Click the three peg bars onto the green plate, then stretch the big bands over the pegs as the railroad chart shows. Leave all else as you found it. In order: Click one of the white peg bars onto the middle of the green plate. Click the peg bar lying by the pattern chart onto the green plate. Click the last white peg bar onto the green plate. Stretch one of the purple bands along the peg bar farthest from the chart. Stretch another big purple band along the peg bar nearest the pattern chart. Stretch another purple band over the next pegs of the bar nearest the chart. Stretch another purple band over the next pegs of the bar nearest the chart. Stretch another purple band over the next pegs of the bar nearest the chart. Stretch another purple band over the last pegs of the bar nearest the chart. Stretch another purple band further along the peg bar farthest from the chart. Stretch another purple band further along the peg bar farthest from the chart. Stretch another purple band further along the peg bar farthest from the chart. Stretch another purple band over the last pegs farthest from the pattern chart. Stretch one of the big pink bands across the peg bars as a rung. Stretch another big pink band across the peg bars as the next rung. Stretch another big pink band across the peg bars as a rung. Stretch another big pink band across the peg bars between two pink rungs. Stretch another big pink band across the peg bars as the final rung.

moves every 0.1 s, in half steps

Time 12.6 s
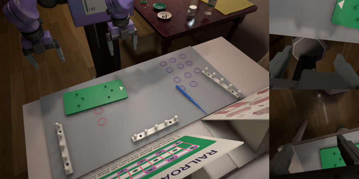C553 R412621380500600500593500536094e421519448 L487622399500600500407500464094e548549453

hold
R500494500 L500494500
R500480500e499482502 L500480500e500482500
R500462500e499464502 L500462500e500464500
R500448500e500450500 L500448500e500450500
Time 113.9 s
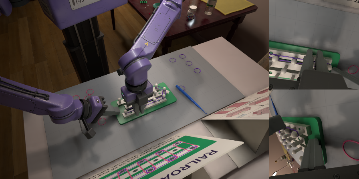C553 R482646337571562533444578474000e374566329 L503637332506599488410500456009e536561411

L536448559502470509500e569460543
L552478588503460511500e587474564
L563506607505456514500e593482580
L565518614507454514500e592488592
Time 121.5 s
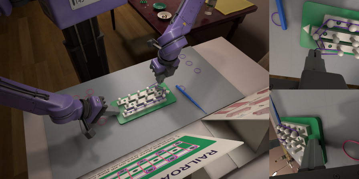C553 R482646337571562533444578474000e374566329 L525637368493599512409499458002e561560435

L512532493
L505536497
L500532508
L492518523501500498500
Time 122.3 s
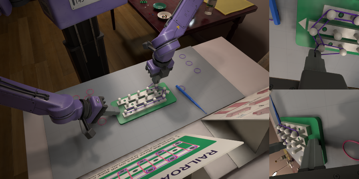C553 R482646337571562533444578474000e374566329 L521642371494599512409500458002e561562436

hold
hold
L499502498
hold
hold
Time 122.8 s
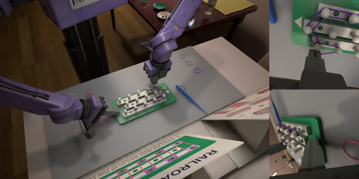C553 R482646337571562533444578474000e374566329 L519642371494599512409500458002e560562434

L499502498502500501510
L499502498500500500508
L501502498
hold
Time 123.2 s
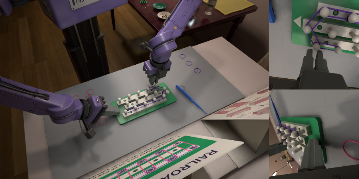C553 R482646337571562533444578473000e374566329 L519642371494599512409500458009e560562434

L503492497
L503474497
L506454502502494501500
L516436510500482500500e518462525
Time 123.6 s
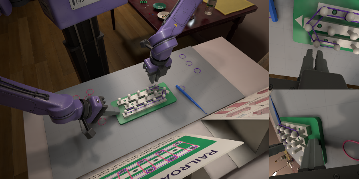C553 R482646337571562533444578474000e374566329 L519638371494599512410500457009e561559434

L533442525500470500500
L551466542498460499500
L566496554500454500500e538484578
L573514560500452500500e535498588
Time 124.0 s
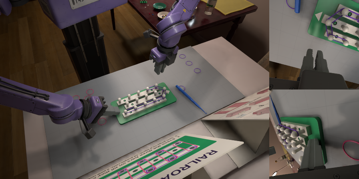C553 R482646337571562533444578474000e374566329 L526631377492599510420500440009e566554444

L575522563500452500500e531502589
L575522563500452500500e526502591
L575522563500452500500e520502590
L577522563500452500500e515504593
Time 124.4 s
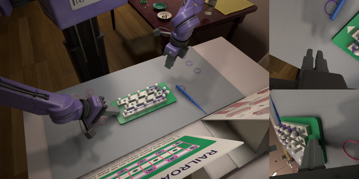C553 R482646337571562533444578474000e374566329 L538634388490599507440499420009e571554459

L575524563500452500500e509508591
L575524563502450501500
L575524563502450501500
L575524563501450502500
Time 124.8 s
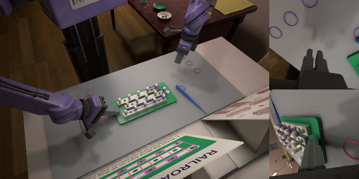C553 R482646337571562533444578473000e374566329 L551638399488599503466499406009e572555474

L573526560501452502500
L570532557501454502500
L558540546501460502500e491514549
L541548531502472501500e494516530
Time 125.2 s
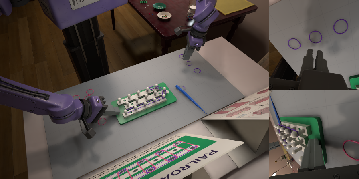C553 R482646337571562533444578473000e374566329 L562642409486599500492499400009e571556486

L525550517502484501500e497518510
L511542505
L504530501
L502516499
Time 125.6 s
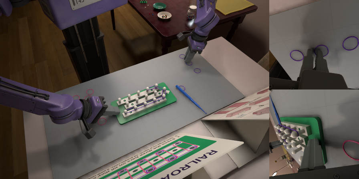C553 R482646337571562533444578474000e374566329 L565650412486599500499500400009e570558487

hold
hold
L501504496500500500497
hold
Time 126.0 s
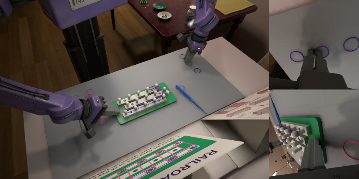C553 R482646337571562533444578473000e374566329 L565650412486599500499500400003e570558487

L501504496500500500497
hold
hold
hold
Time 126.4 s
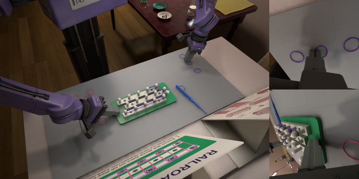C553 R482646337571562533444578473000e374566329 L565650412487599500499500400001e570558487

L501502496
L501488490499500502505
L502472484
L501462471
L501460463
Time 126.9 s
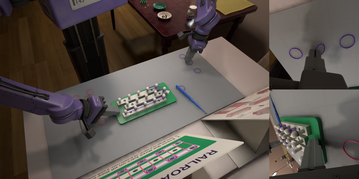C553 R482646337571562533444578473000e374566329 L565646410486599499500499400001e570557486

L500454451
L498446444502502501500
L474442440501514498500e505482458
L446444438501528498500e505486448
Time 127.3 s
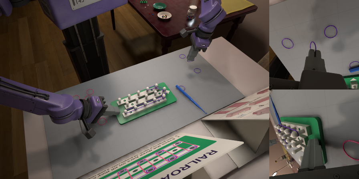C553 R482646337571562533444578473000e374566329 L564638402486599500498500400001e571554480

L422448436499540498500e503488441
L411454436501546498500
L408464433501548498500
L404476432501548498500
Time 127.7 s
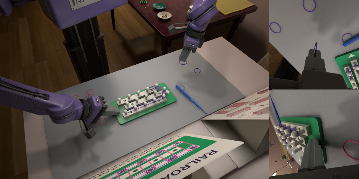C553 R482646337571562533444578473000e374566329 L550629391488599503473500404001e572552469

L401488429500548500500e485496399
L401496429500548500500e480506402
L401504429499548502500e471514395
L401506429499548502500e465512398
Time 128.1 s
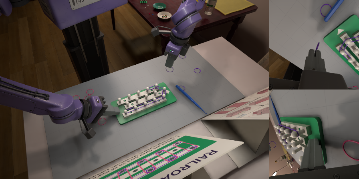C553 R482646337571562533444578473000e374566329 L533628380490599506447500415001e569552451

L401506427499546502500e457512396
L401506427500546500500e449510396
L401506427500546500500e440512398
L401508429501548502500e435518407
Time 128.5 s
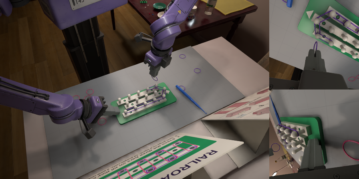C553 R482646337571562533444578473000e374566329 L516628368492599509426500432001e560553433

L406508432501546502500e428520411
L415506439501540502500e431518424
L433504449499532502500e439514439
L452506463499524502500e453514457
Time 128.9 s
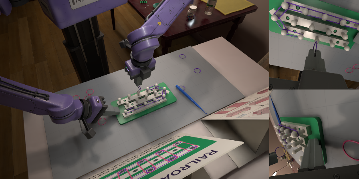C553 R482646337571562533444578474000e374566329 L501629358494599512412500452001e549556420

L473504476e473510476
hold
hold
hold
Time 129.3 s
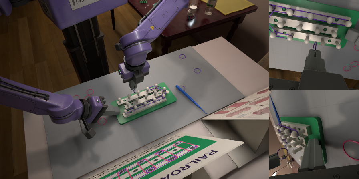C553 R482646337571562533444578474000e374566329 L497630355494599512409500458001e545558417

hold
hold
hold
hold
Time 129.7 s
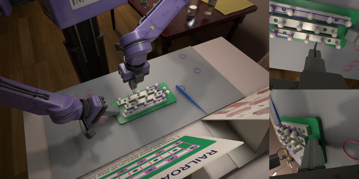C553 R482646337571562533444578474000e374566329 L497629355494599512409500458001e545558417

hold
hold
hold
hold
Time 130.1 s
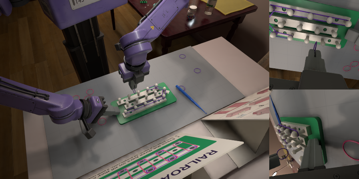C553 R482646337571562533444578474000e374566329 L497629355494599512409500458001e545558417

L502524499
L506544500
L519548507
L536536513e522518520
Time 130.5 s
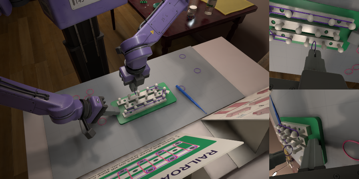C553 R482646337571562533444578474000e374566329 L498634355494599513409500458001e545560417

L549518519e532510529
L555508520e533508531
L555502520
L557502521
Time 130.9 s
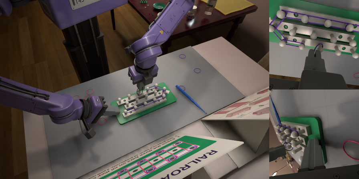C553 R482646337571562533444578473000e374566329 L506636359494599512409499458001e551561422

L558502523
L558502523
L545504518502500499500e522500526
L530510510
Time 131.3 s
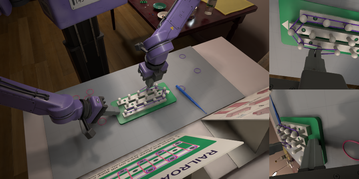C553 R482646337571562533444578474000e374566329 L515637363493599512409499458002e556560428

L518520501
L512530495501500498500
L507534498
L500530506
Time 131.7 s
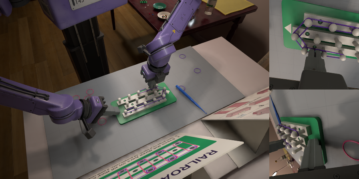C553 R482646337571562533444578474000e374566329 L516640363494599513409500458002e556562428

L496510514
L493490519e510494511
L489488520e508496510
L483498518
